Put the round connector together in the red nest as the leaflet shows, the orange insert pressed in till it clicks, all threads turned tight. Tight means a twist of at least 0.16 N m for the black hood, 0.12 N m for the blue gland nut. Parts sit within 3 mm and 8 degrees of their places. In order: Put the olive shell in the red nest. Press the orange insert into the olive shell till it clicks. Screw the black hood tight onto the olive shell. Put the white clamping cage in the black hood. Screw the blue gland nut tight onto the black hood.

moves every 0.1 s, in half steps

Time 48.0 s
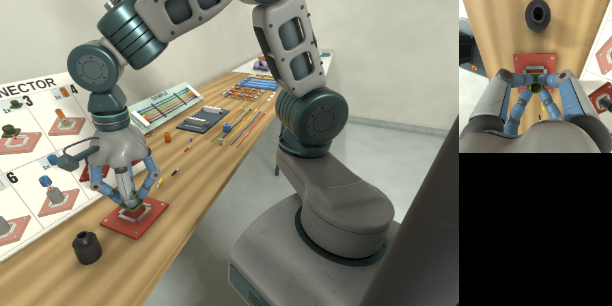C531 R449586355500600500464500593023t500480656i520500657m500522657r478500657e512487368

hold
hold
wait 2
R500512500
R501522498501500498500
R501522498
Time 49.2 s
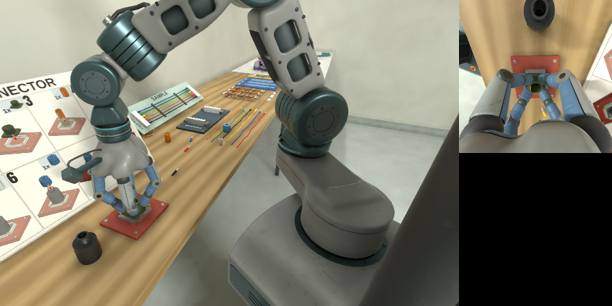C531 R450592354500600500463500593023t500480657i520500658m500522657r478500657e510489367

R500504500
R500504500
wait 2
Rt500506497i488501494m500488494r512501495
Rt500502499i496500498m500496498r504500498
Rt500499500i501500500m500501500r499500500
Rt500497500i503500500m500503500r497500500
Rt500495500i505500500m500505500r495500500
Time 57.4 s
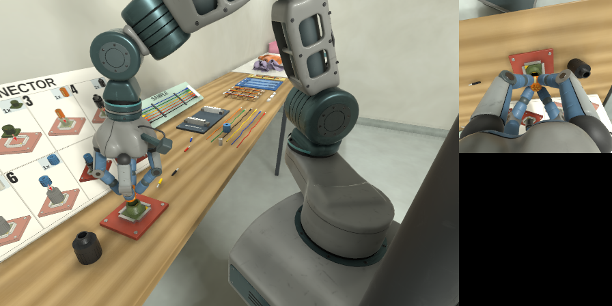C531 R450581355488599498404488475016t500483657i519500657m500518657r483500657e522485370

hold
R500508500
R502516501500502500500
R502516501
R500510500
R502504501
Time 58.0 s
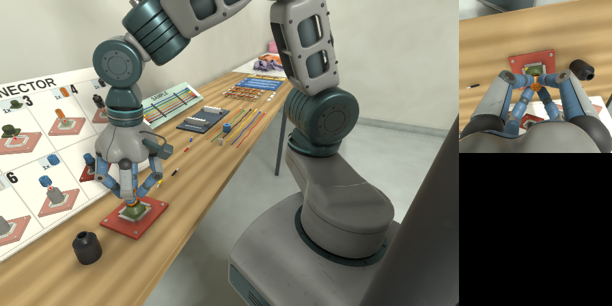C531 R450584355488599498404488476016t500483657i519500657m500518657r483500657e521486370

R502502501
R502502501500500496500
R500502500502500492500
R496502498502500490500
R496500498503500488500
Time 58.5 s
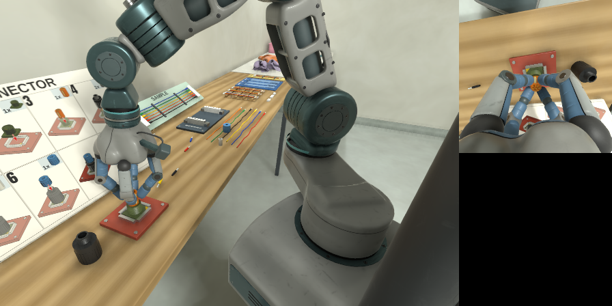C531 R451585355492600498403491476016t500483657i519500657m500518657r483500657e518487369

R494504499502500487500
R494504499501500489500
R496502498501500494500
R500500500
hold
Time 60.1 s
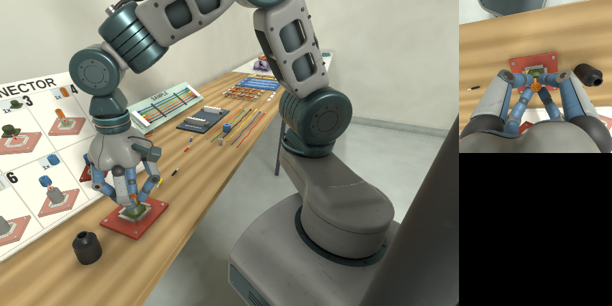C531 R450588355500600500403500476020t500481657i521500657m500520658r481500657e512489368

hold
Ri499500500r498500500
Rt500499500i500500501m500501500r498500500
Rt500499500
hold
R502498501t500499500r499500500
R503492499
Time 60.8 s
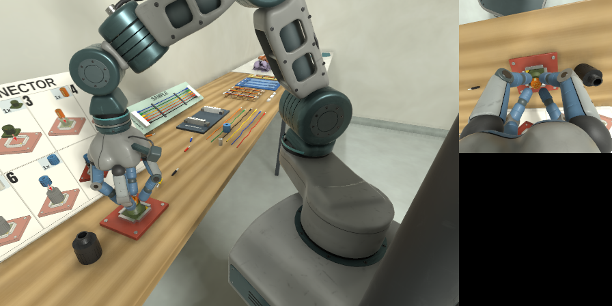C531 R450587355500600500403500476026t500477657i523500658m500523658r477500657e512489368

R501488498
R498484499
R500486500t500505500i494500500m500495500r505500500
R500488500
Ri494500500m500495500
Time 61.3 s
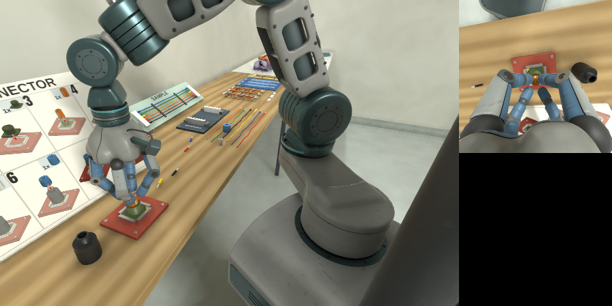C531 R450584355500600500403500476021t500480657i519500658m500520658r480500657e514488369

Rt500505500i494500500m500495500r505500500
R500502500t500505500i494500500m500495500r505500500
R500508500t500505500i494500500m500495500r505500500
R500514500t500505500i494500500m500495500r505500500
R500516500t500505500i494500500m500495500r505500500
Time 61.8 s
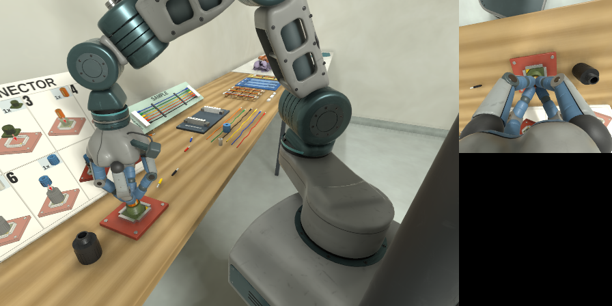C531 R450586355500600500403500476007t500487658i511500658m500513658r487500658e513488368

R500516500t500505500i494500499m500494500r505500500
R502522501t500503498i494500497m500495497r504500498
R501528503t500505496i490500494m500491495r508500495
R501534503i491500494
R501534503i491500495
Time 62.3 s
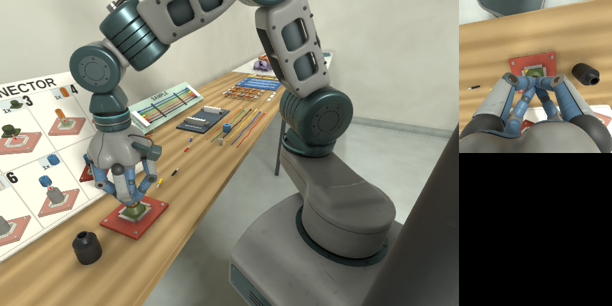C531 R450586354499600499403499476005t500488657i510500657m500512657r488500657e512488368

Rt500505498
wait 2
R501536503
R501538503
hold
R501536503
R501518503
R500498500501498498500
R496472489498486513500
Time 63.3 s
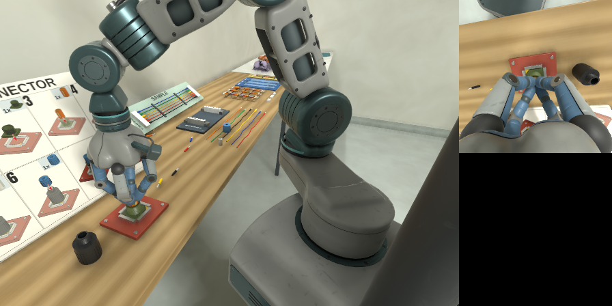C531 R450586355499600499403499475004t500488657i511500657m500511657r488500657e513488368

R492452479496470527500t500504498i494500497m500495497r505500498
R488456465498452537500t500501500i500500499m500499499r501500500
R480474457501438536500t500493500i508500500m500507500r492500500
R474486448508424526500t500481500i520500500m500519500r480500500
R472492442514418513500t500476500i524500500m500524500r476500500
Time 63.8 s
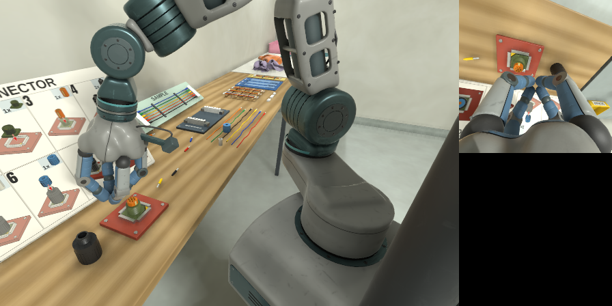C531 R445578346476597493423477440010t500486657i514500657m500514657r486500657e524484369

R469496443519420493500
R469500448521426479500m500511500
R473502454519436474500
R479504461516446475500i502500500
R483508470511460481500
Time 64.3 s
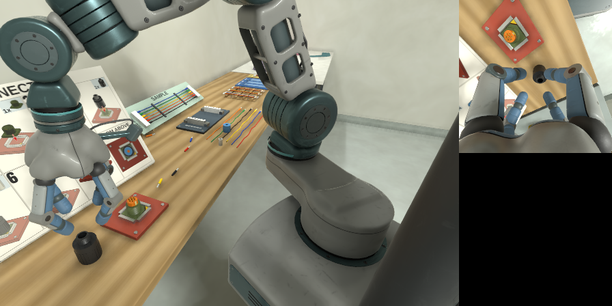C531 R438577332494600497481496402054t500463657i536500657m500536658r464500657e505488360

R488512479506474487500
R494508488503488495500
hold
hold
hold
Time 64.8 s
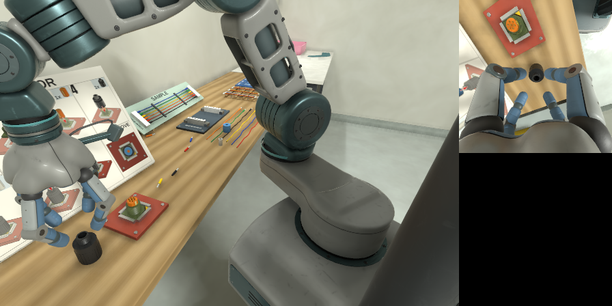C531 R437579329500600500493500400054t500463657i536500657m500536658r463500657e499490356

hold
R502516501
R502534501e494518499
R500548500e491518496
R502552501t500505500i495500500m500495500r504500500e486518496
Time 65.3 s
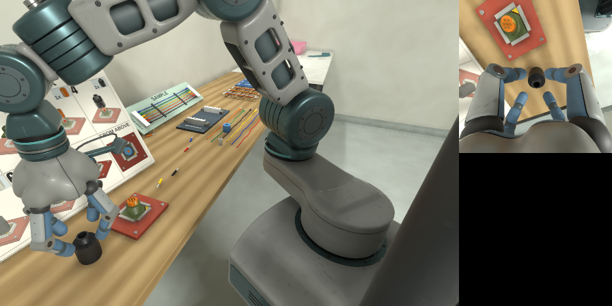C531 R437586329500600500493500400054t500463657i536500657m500536658r463500657e498493356

R500544500e487514494
R501532503m500495500
R500516500t500505500i495500500m500495500r504500500
Rt500505500i495500500m500495500r504500500
R500500500t500505500i495500500m500495500r504500500
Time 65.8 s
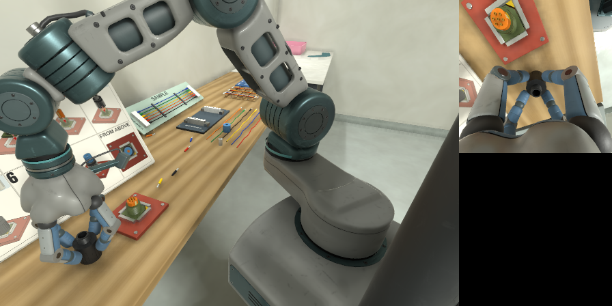C531 R437592329500600500493500400038t500472657i529500657m500529658r469500657e496495355

Rt500505500i495500500m500495500r504500500
Rt500502500i495500500m500499500r504500500
Rt500499500i501500500r504500501
Rt500502499i498500499m500497499r501500500
R500490500t500506498i492500497m500490497r506500498
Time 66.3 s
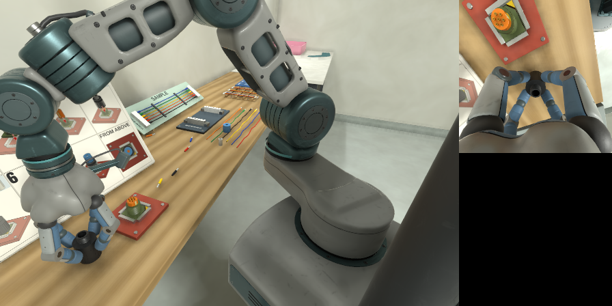C531 R437592329500600500493500400036t500473658i528500658m500528658r472500658e496495355

R500470500t500510496i485500494m500485494r511500495
R506452507498492510500t500508497i488500495m500487495r510500495
R512442517492478527500m500488495
R521446530489460537500r509500496
R527458541495444538500t500508497i488500495m500487495r510500496
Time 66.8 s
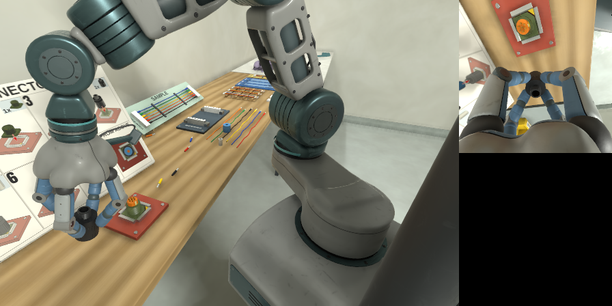C531 R439580332484599494509495401033t500474657i526500657m500527658r473500657e510488362

R528474549508428530500t500509497i486500494m500485494r512500495
R532482555519418520500t500510496i484500493m500484493r514500494
R531488557524416505500
R527494555529418490500
R523498549526422482500i485500493r513500494
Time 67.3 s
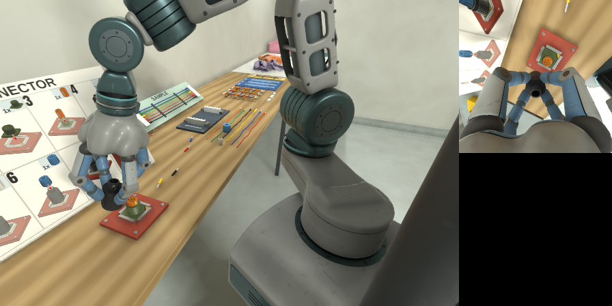C531 R446576347477597493572512432033t500474657i526500657m500526658r474500657e525483369

R520502543520430481500
R518506537514446484500
R514510527510462489500
R508508515505478494500
R503504508504490497500
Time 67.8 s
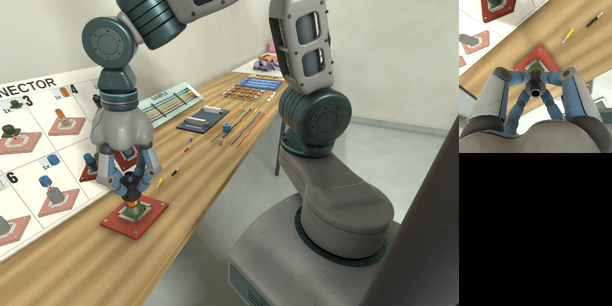C531 R451577355492600498596507472033t500474657i526500657m500526658r474500657e521484370

R501502503
hold
hold
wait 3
R500516500
R498530499
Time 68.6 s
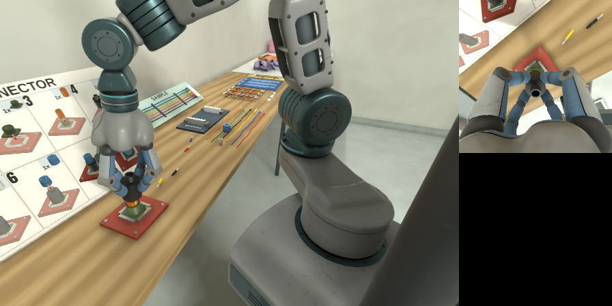C531 R451579355492600499596508472033t500474657i526500657m500526658r474500657e521484370

R498528499
R500514500499500502500
R500506500
R498502499
R495502497499500497500
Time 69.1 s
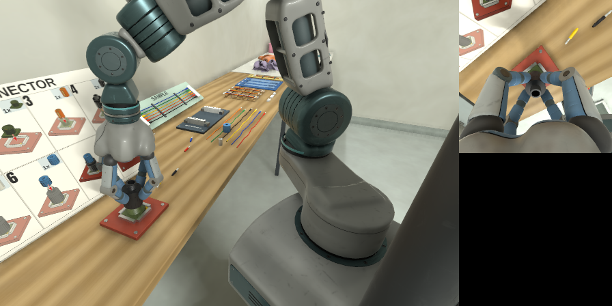C531 R451583355491600498596508472033t500474657i526500657m500526658r474500657e519485370

R494500499501500494500
R496500500502500492500
R498502499502500490500
R498504499502500492500
R498506499501500494500
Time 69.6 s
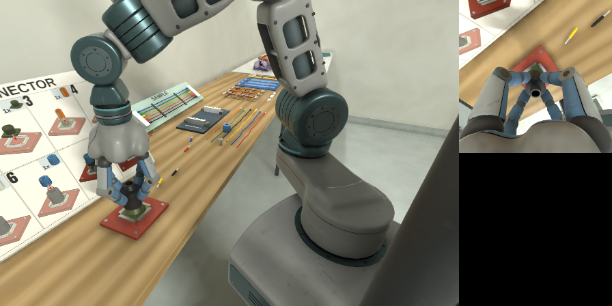C531 R450584355498600499596502472033t500474657i526500657m500526658r474500657e514486369

R500502500502500496500
R500500500
hold
hold
R500506500
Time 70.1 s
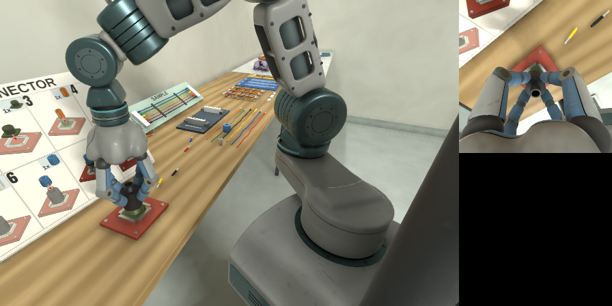C531 R450584355500600500596500472033t500474657i526500657m500526658r474500657e513487368

R500510500
R500512500
R502512501
R502510501
R500508500500506500500
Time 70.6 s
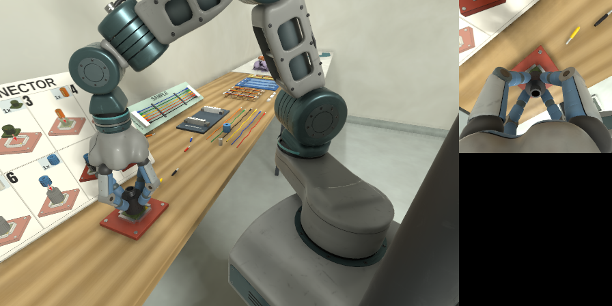C531 R450587355500600500596500472033t500474657i526500657m500526658r474500657e512487368

R500504500500532500500
R500502500500562500500
R501502498500588500500e502506501
R501502498500604500500m501484492r513499494
R499502497500610500500m501484493r513499494
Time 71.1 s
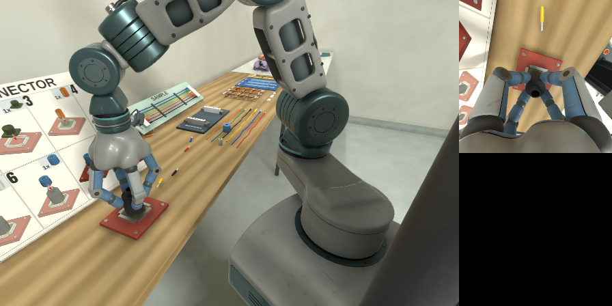C531 R450587355500600500556500417033t500474657i526500657m500526657r474500657e512488368

R499502497500610500500
R498502499500610500500
R498502499499610502500
R499502497499610502500
R498502499498610499500i485499493m501484493r513499494
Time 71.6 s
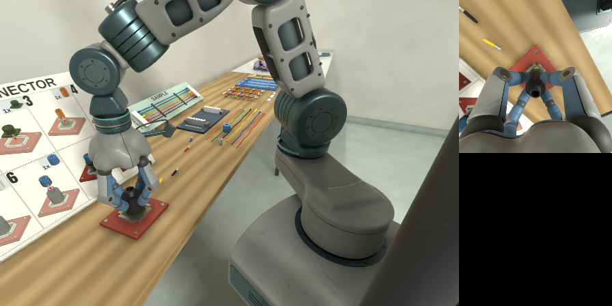C531 R450587355500600500459500409033t500474657i526500657m500526657r474500656e512487368

R496502498498610499500i485499493m501484493r513499494
R496502498500610500500i485499493m501484493r513499494e499508502
R496502498500610500500i485499493m501484493r513499494
R498502499499610502500i485499493m501484493r513499494
R496502500499610502500i485499493m501484493r513499494
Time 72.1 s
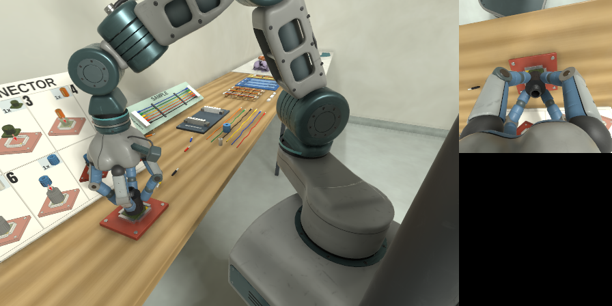C531 R450587355500600500403500476033t500474657i526500657m500526657r474500656e512488368

R497502501500610500500i485499493m501484493r513499494
R497502501500612500500i485499493m501484493r513499494
R497502501500612500500i485499493m501484493r513499494
R497502501500610500500i485499494m502484493r514499494
R497502501500610500500i485499494m502484493r514499494
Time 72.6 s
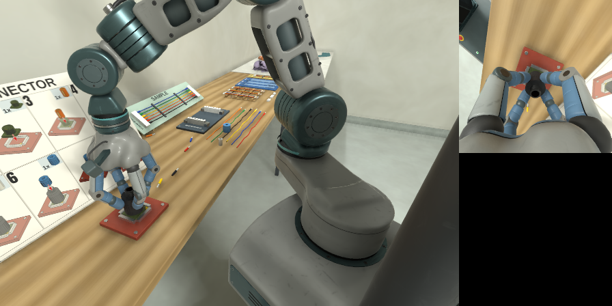C531 R450587355501600500435501576033t500474657i525500657m500526657r473500656e511488368

R497502501502610501500i485499494m502484493r514499494
R497502501502610501500i485499494m502484493r514499494e504506502
R499502502499610502500i485499493m502484493r514499494
R499502502499612502500i485499493m502484493r514499494
R499502502500612500500i485499493m502484493r513499494
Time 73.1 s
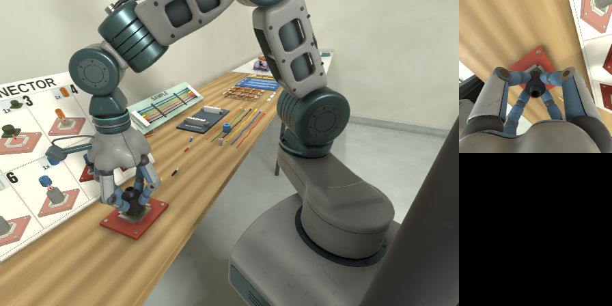C531 R450587355500600500531500595033t500474657i525500657m500526657r473500656e512488368

R499502502500608500500i485499493m502484493r514499494
R499502502500600500500i485499494m502484493r514499494
R500502500500588500500i485499494m502484493r514499494
R500502500500554500500i485499494m502484493r514499494
R500502500500520500500i485499493m502484493r514499494
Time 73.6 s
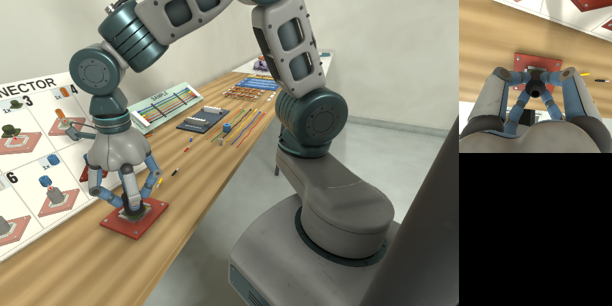C531 R450587355500600500586500552033t500474657i526500657m500526657r474500656e512488368

Ri485499493m502484493r514499494
Ri485499493m502484493r514499494
Ri485499493m502484493r514499494
Rt500505498i492499497m501492497r507499497
R498502499t500499500i500500501m500501500r501500500
R498502499500482500500t500498500i502500500m500502500r498500500
R498502499500452500500t500496500i504500500m500504500r496500500
R500500500500422500500t500495500i504500499m500504500r495500500
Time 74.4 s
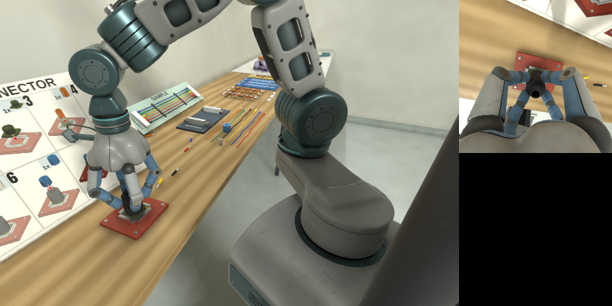C531 R449588355500600500581500559037t500473657i527500658m500529658r472500657e511488368

R500498500500402500500t500496500
R502498501500392500500t500497500i503500500r499500500
R502500501500388500500m500502500r499500500
R500500500500388500500i502500500
R500500500500388500500r499500501
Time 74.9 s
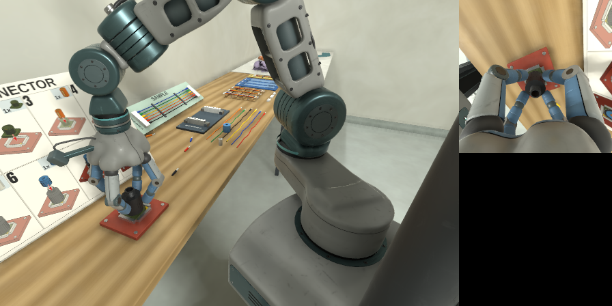C531 R449587355500600500491500600046t500468657i532500657m500533658r468500657e511487368

R502500501500388500500e504504502
R502498501500388500500
R502498501500388500500t500499500
R498500499500390500500
R500502500500390500500
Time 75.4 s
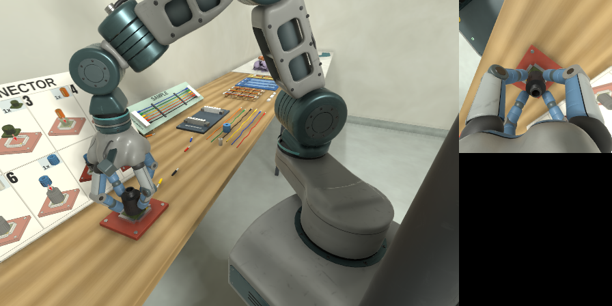C531 R450587355500600500415500553047t500467657i533500657m500533658r467500658e512488368

R499500502500388500500
R499500502500388500500
R500500500500388500500
R500500500500388500500
R500500500500388500500
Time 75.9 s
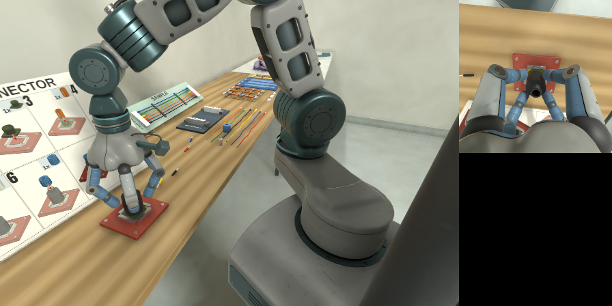C531 R450587355500600499416500446047t500467657i533500657m500533658r467500658e511487368

R500500500500390500500e504504502
R500500500502390501500
R500500500502388501500
R498500499500388500500
R498500499500394500500t500504501i496500501m500495500r506500500
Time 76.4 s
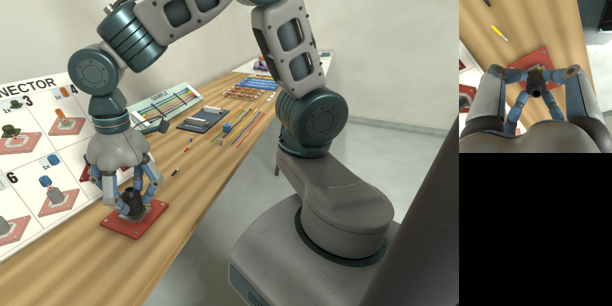C531 R449587355500600500492500400047t500467657i533500657m500533658r467500658e511488368

R500500500500402500500
R500500500500428500500t500505500i496500500m500495500r506500500
R500500500500466500500t500506500i494500500m500494500r506500500
R500500500500508500500t500506500i494500500m500499500r506500500
R500502500500548500500t500506500i499500500r503500500
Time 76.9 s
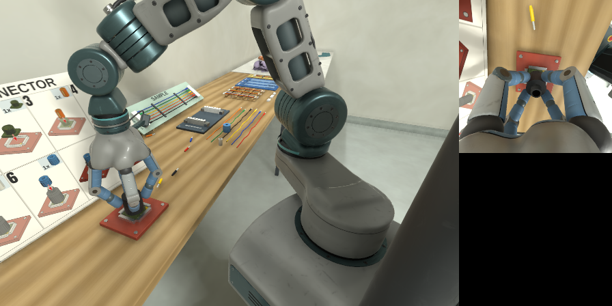C531 R449587355500600500548500412036t500473658i528500658m500528658r474500658e511488368

R499502502500578500500t500503499i495500498m500495498r505500498
R502502501500598500500t500506497i489500495m500487495r510500495e503508504
R502502501500608500500t500509495i483500492m500481492r516500492
R502502501500612500500t500510495i482500492r516500492
R500502500500612500500
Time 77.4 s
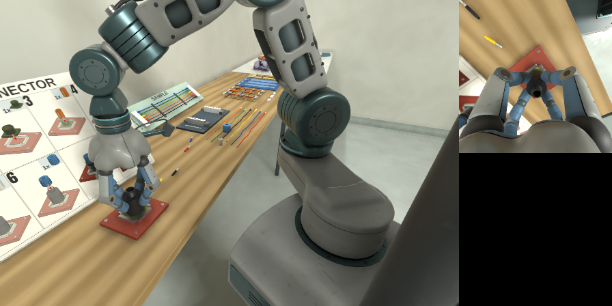C531 R450588355500600500474500404033t500475657i528500658m500528658r475500657e512488368

R501502498500612500500t500509496
R501502498500612500500
R499502497500612500500
R499502497500610500500
R498502499500610500500
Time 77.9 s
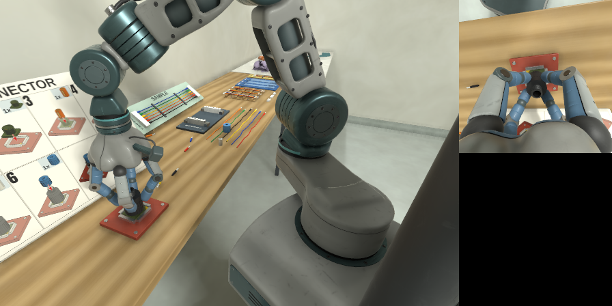C531 R450588355500600500404500473033t500475657i528500658m500527658r475500657e512488368

R498502499500612500500
R498502499500612500500
R498502499500612500500e503506504
R498502499499612502500
R498504499499612502500
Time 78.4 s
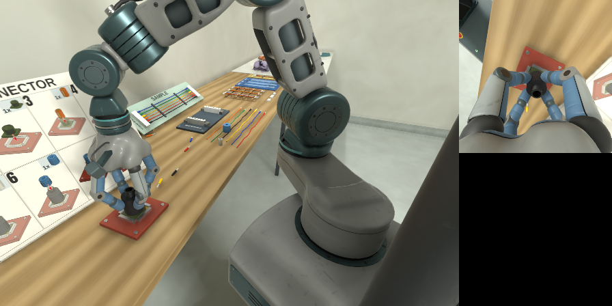C531 R450588355500600500434500575033t500475657i527500658m500527658r475500657e512488368

R496502498500612500500
R496502498500612500500i483501493r516501493
R496502498500612500500i483501493r516501493
R496502500500612500500i483501493r516501493
R497502501500610500500i483501493m501483493r515501493
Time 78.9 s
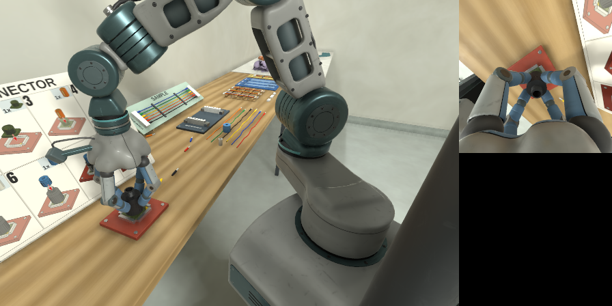C531 R450588354501600500530500596033t500475657i527500658m500527658r475500657e511488368

R497502501499606502500i483502493m501483493r516502493
R497502501501598503500i483502493m501483493r515502493
R497502501500572500500i483502493m501483493r516502493
R497502501500536500500i483502493m501483493r515502493
Ri483502493m501483493r515502493
